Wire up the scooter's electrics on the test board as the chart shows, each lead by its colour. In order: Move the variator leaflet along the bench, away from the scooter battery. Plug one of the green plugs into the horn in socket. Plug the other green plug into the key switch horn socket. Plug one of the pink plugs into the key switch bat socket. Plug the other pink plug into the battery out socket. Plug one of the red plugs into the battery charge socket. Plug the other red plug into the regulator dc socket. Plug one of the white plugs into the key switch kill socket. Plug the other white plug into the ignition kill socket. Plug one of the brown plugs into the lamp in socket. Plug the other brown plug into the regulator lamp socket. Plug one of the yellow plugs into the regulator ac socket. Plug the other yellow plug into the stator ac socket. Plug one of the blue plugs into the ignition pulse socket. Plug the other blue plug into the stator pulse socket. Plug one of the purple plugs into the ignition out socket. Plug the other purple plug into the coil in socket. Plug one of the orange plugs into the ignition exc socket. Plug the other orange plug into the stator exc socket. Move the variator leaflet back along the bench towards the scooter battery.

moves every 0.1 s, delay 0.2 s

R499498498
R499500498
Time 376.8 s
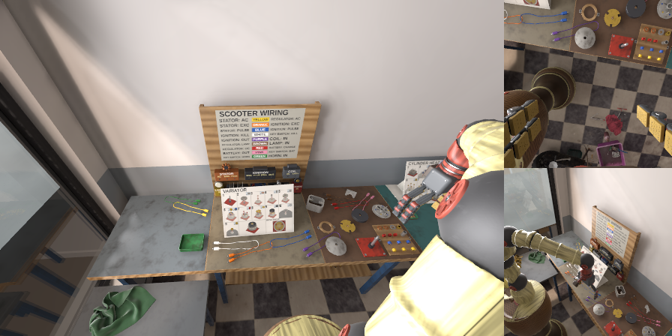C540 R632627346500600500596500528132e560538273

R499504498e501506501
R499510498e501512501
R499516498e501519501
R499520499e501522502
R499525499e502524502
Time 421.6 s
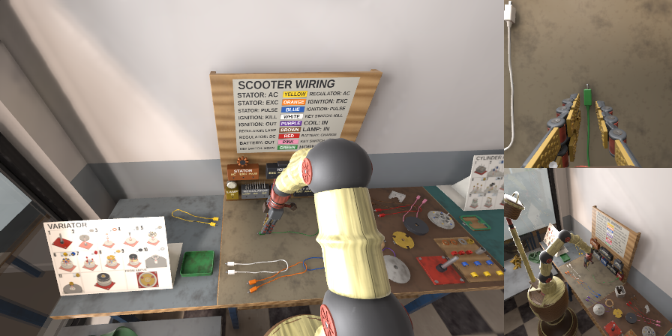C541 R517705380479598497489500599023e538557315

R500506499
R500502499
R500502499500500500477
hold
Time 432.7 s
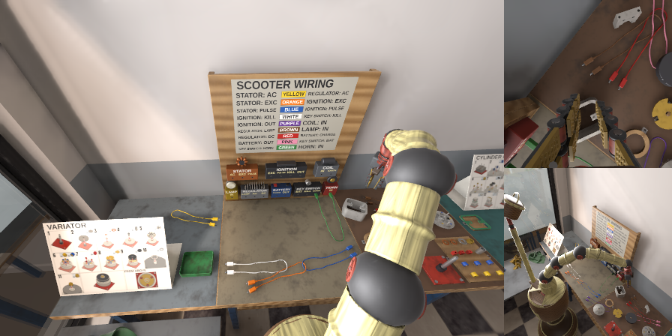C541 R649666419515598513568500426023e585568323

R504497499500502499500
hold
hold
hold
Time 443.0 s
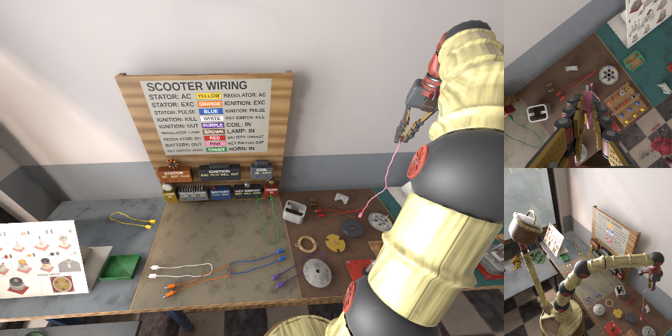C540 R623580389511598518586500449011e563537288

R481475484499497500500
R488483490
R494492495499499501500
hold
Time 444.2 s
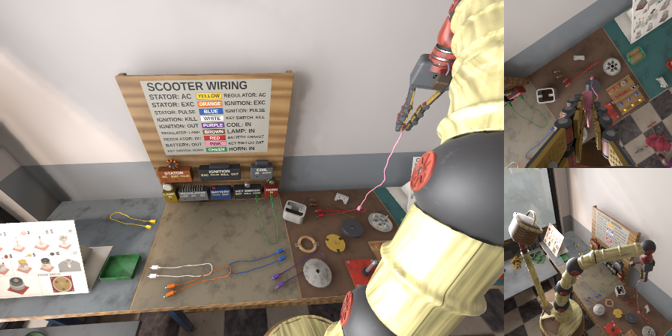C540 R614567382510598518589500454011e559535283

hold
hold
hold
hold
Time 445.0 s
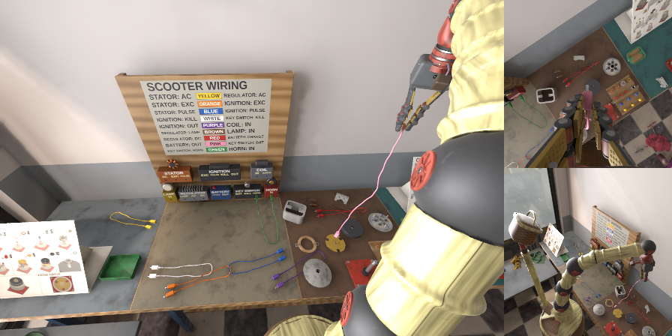C540 R614568382510598518589500454011e559535283

hold
hold
hold
hold
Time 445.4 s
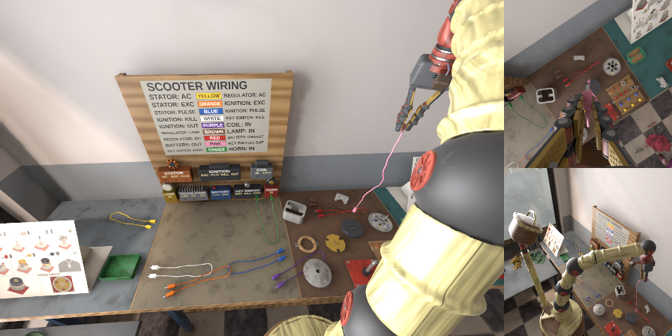C540 R614568382510598518589500454011e559535283

hold
hold
hold
hold
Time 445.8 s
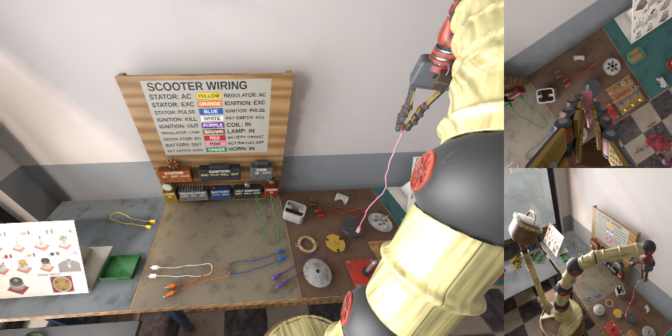C540 R614568382510598518589500454011e559535283

hold
hold
hold
hold
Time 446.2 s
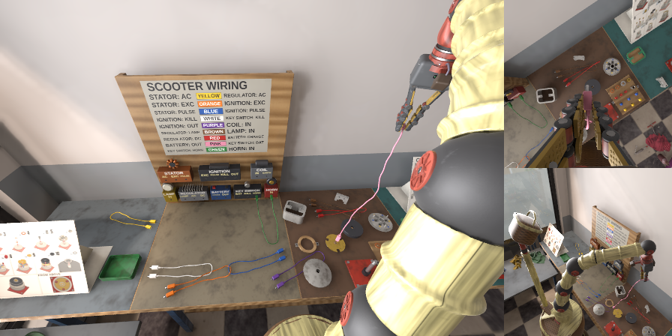C540 R614568382510598518589500454011e559535283

hold
hold
hold
hold
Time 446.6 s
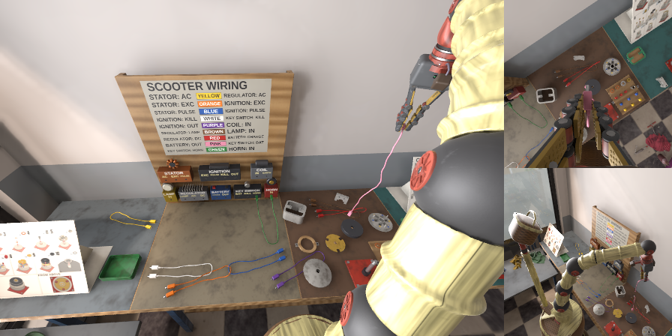C540 R614568382510598518589500454011e559535283

R493498498
R485498497501499500500
R471498496
R460498494500498500500
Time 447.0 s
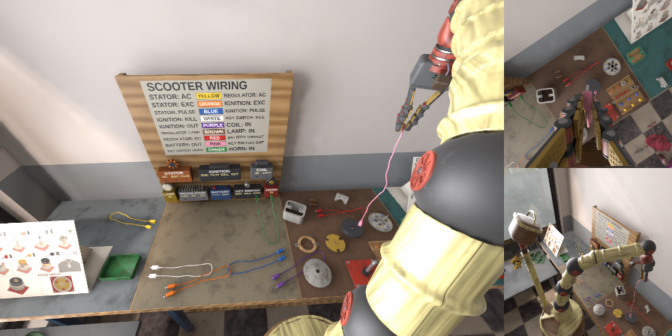C540 R612568382510598518589500454011e558534282

R449497494500497500500
R442498494500497500500
R439498494500497500500
R439498493500497501500
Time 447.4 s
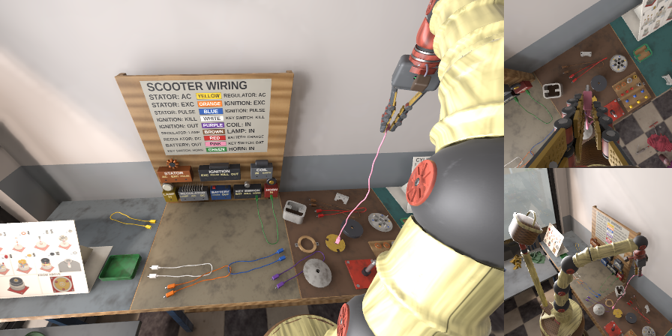C540 R593567380510598519590499457011e551532274

R439498493500497501500
R439498493500497502500
R439498494500497501500
R439498494500497501500
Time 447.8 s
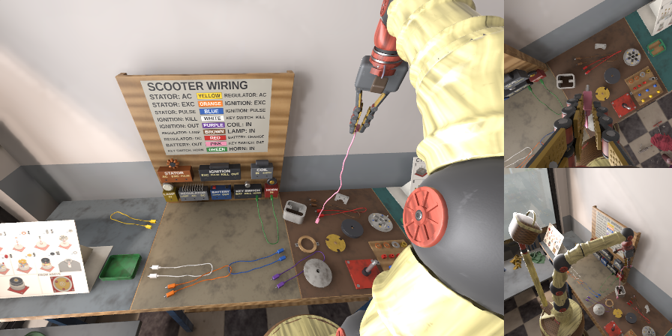C540 R572568378510598520592499460011e546531266

R439499494500497501500
R440499494500497502500
R440498494500497502500
R440498494499497501500
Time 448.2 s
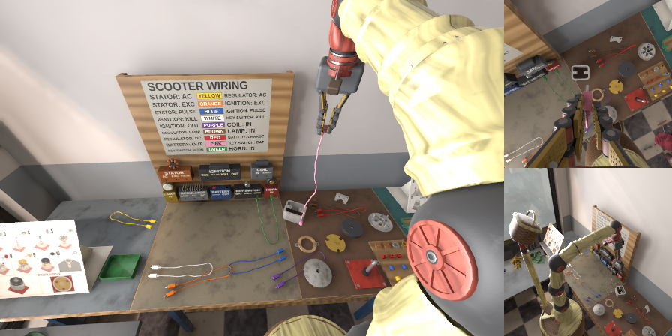C540 R548567376509597520593499464011e544530262

R439498494499497501500
R440499495500497501500
R440499495500497502500
R440499494500496502500
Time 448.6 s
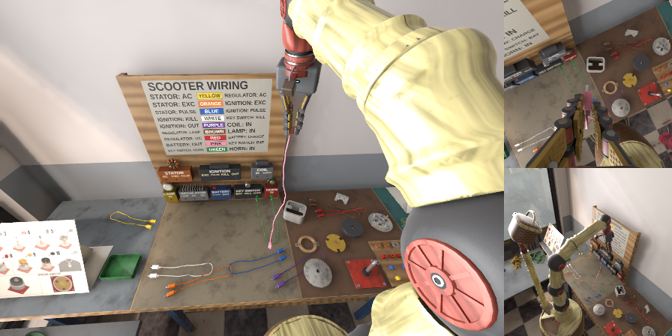C540 R524567374509598520595498467011e542531264

R440499494
R441499494500497501500
R441499495500497501500
R440498495500497501500
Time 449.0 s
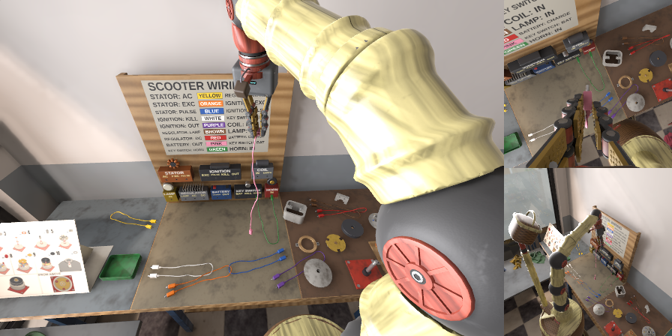C540 R500567372507598521596499471011e537531268

R441499495499497501500
R441499495499497501500
R441500495500497501500
R441501495500497501500
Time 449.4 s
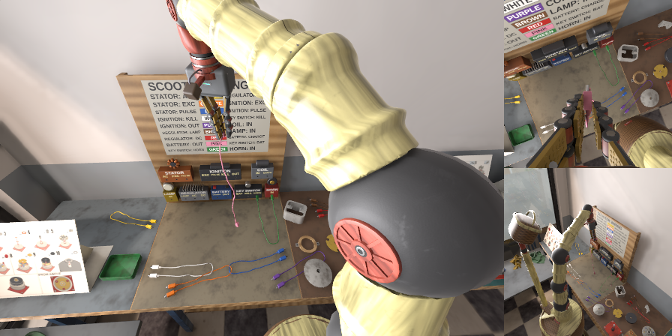C540 R476567370507598521597499475011e529533276

R442505494500497501500
R444509494500497501500
R445515495500497501500
R447520495500497501500
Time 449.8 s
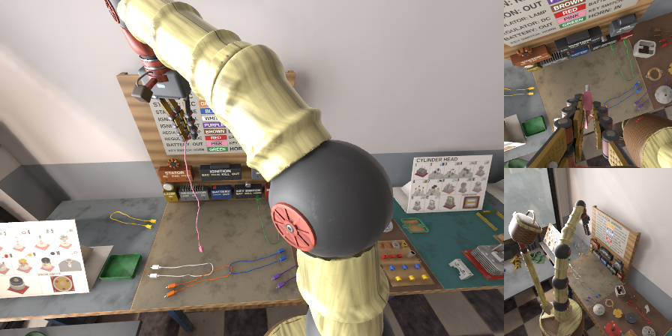C540 R450569367506598521598499479011e516538283

R452528495500496501500
R458534496
R467541496500497501500
R475546498500497501500
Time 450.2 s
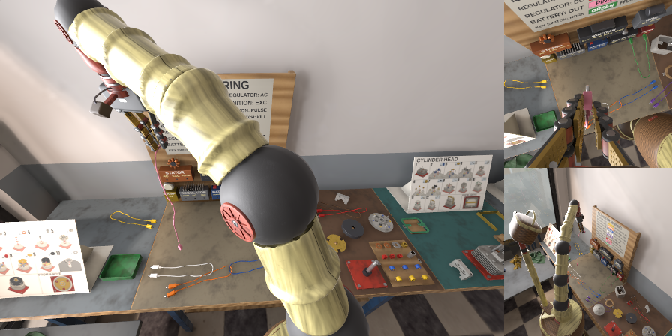C540 R432578365505598521599499483011e505543287

R487549500500496501500
R500549504
R515548508500497501500
R527547511500497501500
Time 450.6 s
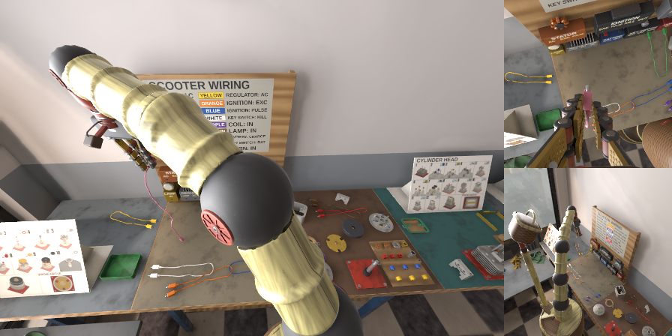C540 R422600365504598521599499488011e503544287

R534545513500497501500
R538544514500497501500
R538543514501497500500
R538543514501497500500
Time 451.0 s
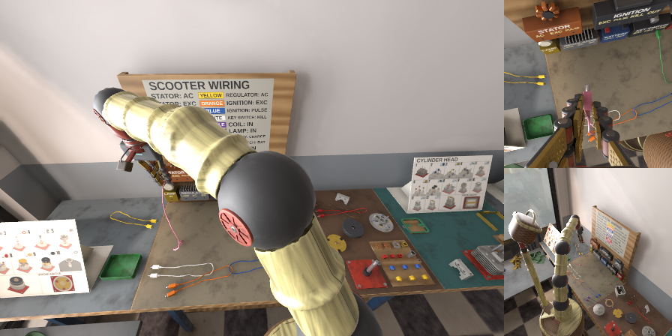C540 R431616370502598521600500491011e510542286

R538544514
R538544514500497500500
R538544514500497500500
R538543514500497500500
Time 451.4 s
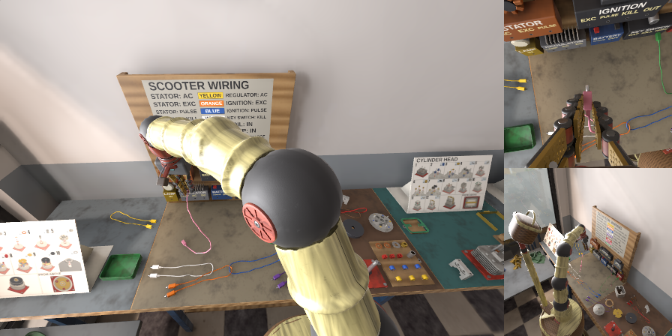C540 R446635376501598522600500495011e516542287

R539543514501497500500
R539543514501497499500
R538544514501497500500
R538544514500498500500
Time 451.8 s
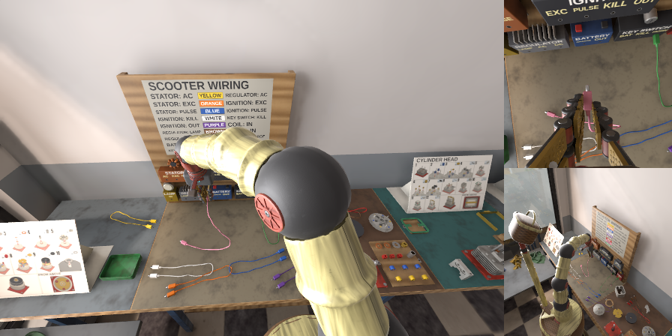C540 R462655383500598522600500500011e518544291

R538544514500498500500
R537543514501497500500
R534541515501497500500
R529537517501498500500
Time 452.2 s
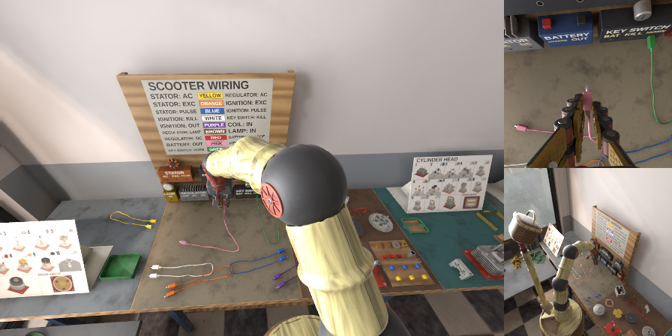C540 R476674389499598522600500504011e520548298

R522530520
R514525522500499499500
R507516523
R502511519
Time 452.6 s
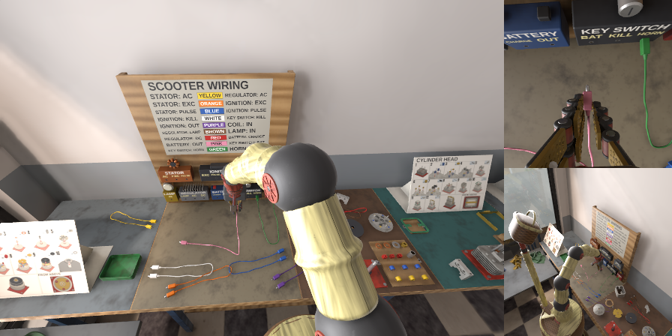C540 R485686396499598522600500506011e520554308

R500504512
hold
Re498497506
R502498498
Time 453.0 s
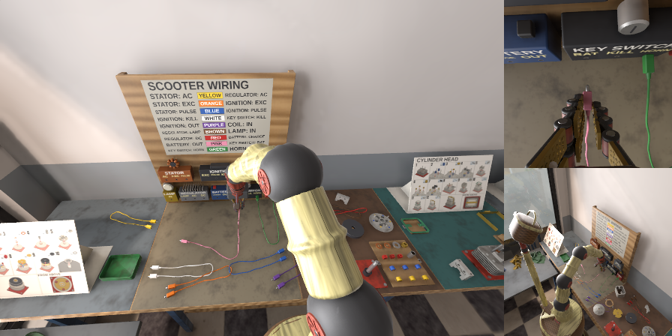C541 R485691402499598522600499506011e519557312

hold
hold
hold
hold
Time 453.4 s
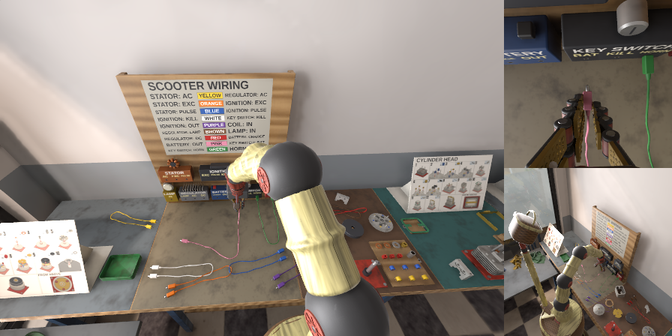C540 R485691403499598522600499506011e519557313

R503497499
hold
hold
hold
R501500503
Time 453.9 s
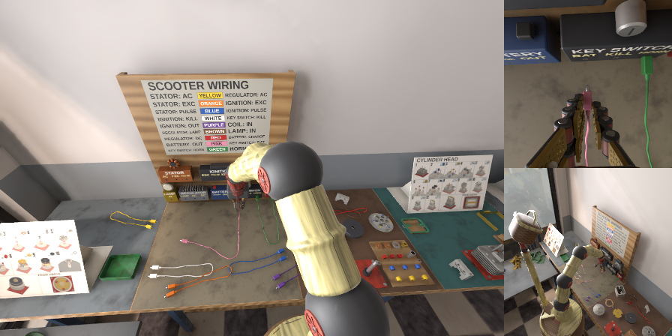C540 R486691403499598522600500506011e519557313

R501501505
R501501504
hold
hold
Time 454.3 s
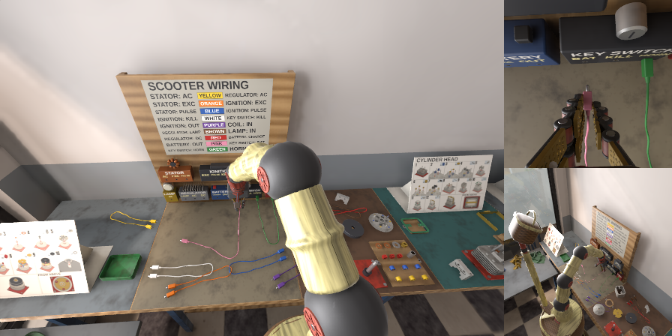C541 R486691404499598522600499506011e519558314

hold
R501498504
R500498509500499500500
R500498513500498500500
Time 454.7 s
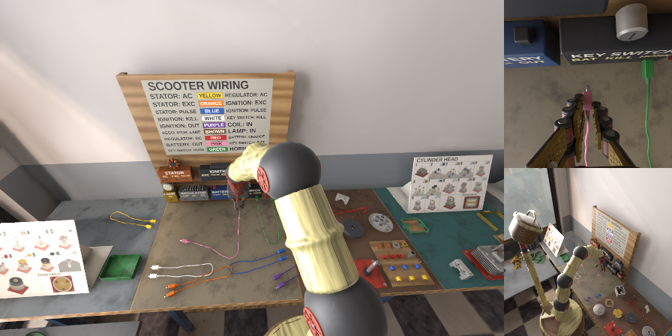C540 R486691405499598522600499506011e519558315

R500498513
R500498513501499501500
R500498511
R501498510
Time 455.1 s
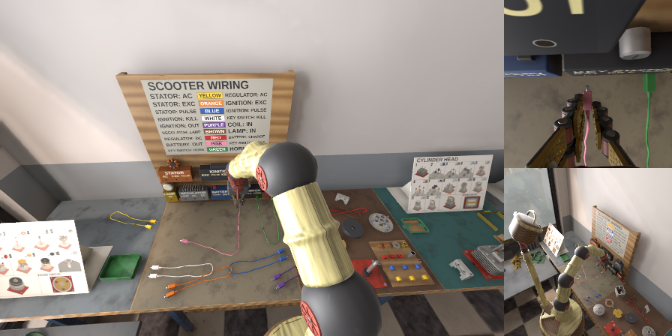C541 R485691410498598522600500508011e518560318

R501498511501499500500
R501499513502499500500
R500499516503500500500
R500500519
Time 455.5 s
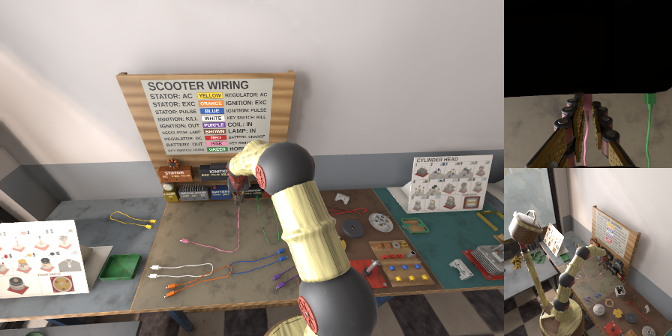C540 R485691414498597522600500509011e518562321

R499500520503500501500
R500499519504500501500
R499499517
R500498507503500501500
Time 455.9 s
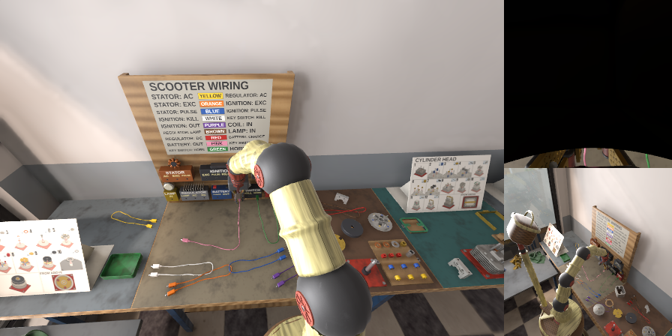C540 R485691418499598522600499509011e517564326

R500498498501500500500
R501497497
R501497497
hold
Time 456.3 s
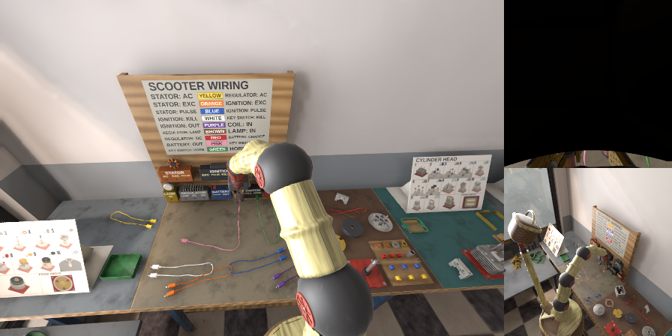C540 R485691415499598522600499509011e518562321

hold
R501497500
R501497503500500501512
hold
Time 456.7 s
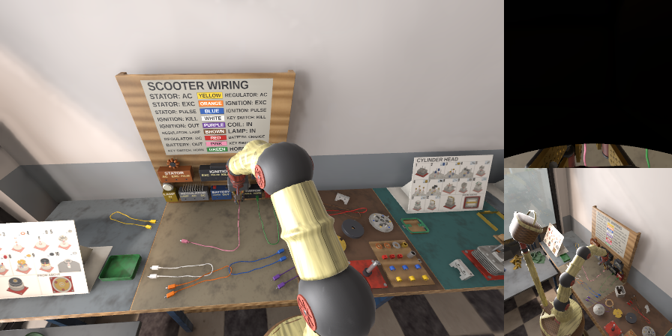C541 R485691414499598522600499509011e518562320

hold
hold
hold
R501499500
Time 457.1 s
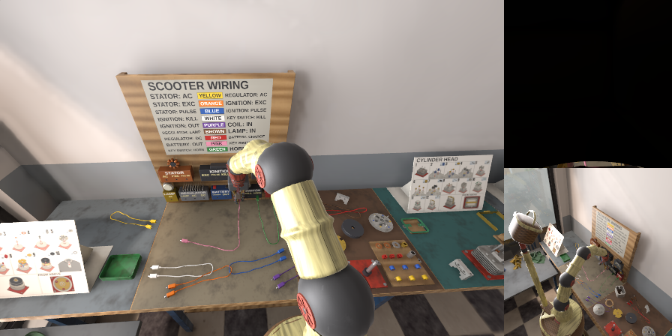C540 R485691416498598522600500509019e518562321

hold
R501496498
R501493495
R502487488
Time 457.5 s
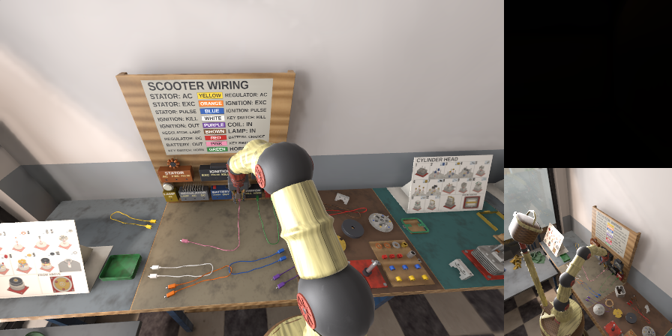C541 R485691416498598522600500509023e518562321

R502481481
R500477474500498500500
R496478469500496500500
R488484469500492500500
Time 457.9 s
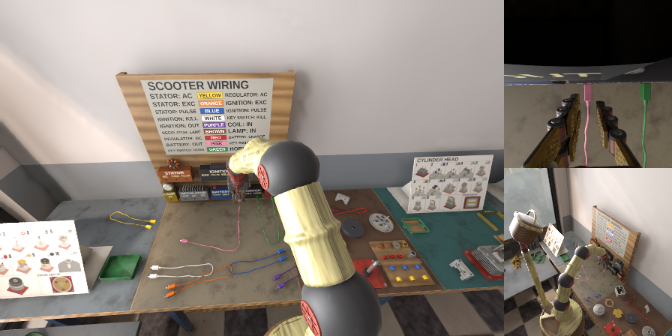C541 R485685409498597522600500510023e520557314

R481490471499488500500
R474497475499484499500
R470501478499482500500
R468502481499480500500
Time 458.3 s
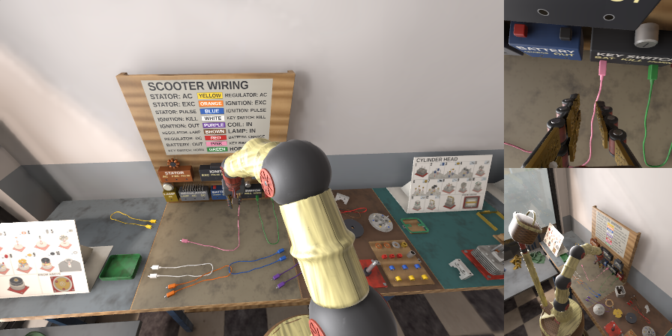C540 R478681398495597522597499525023e519552307

R468502481499480500500
R468502480499480500500
R468502480500480501500
R468501480500480501500
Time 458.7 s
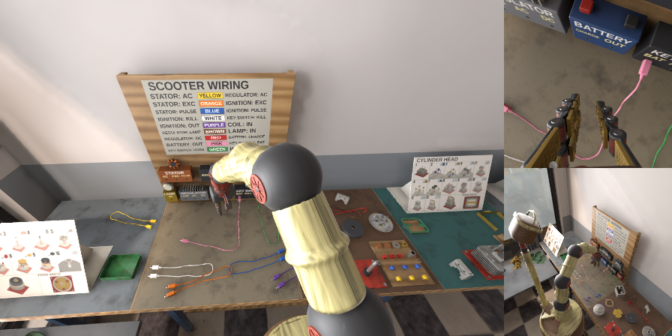C540 R465682390490598519587499550023e515552304

R468501481499480501500
R467502481499480500500
R467502481499480500500
R468502480500480501500
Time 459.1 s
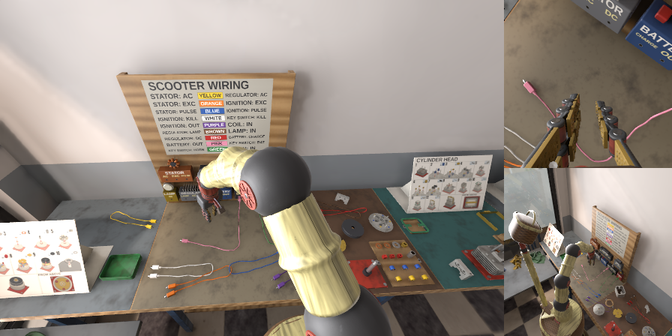C540 R449684382485598514567499574023e510553304

R468501480500480501500
R468502480500480501500
R468502481500481500500
R472502483499483500500
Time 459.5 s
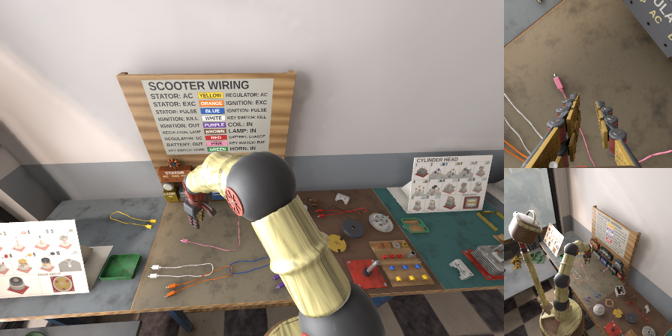C540 R436685374482598510544499590023e505555303

R477501485499485500500
R484499490500489501500
R490499492500493501500
R496498496
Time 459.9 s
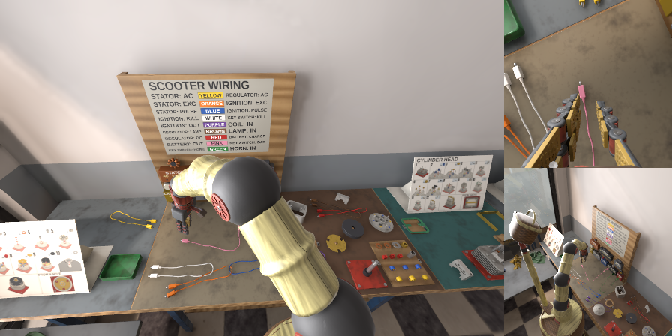C540 R428686369481598506527499596023e500557302

hold
hold
hold
hold
R501505499500498500500
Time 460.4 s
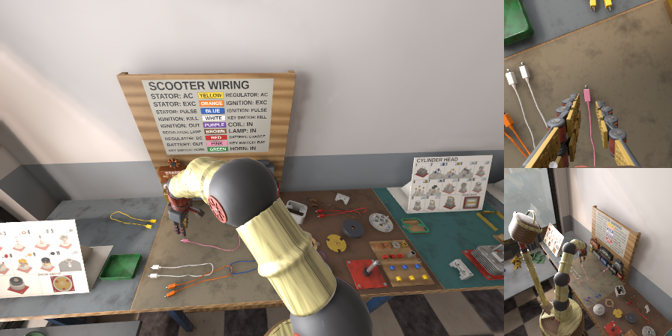C540 R427686368480598505525500597023e500558302

R501514499500497500500
R502527498500495500500
R502535498500494500500
R502537498500494500500
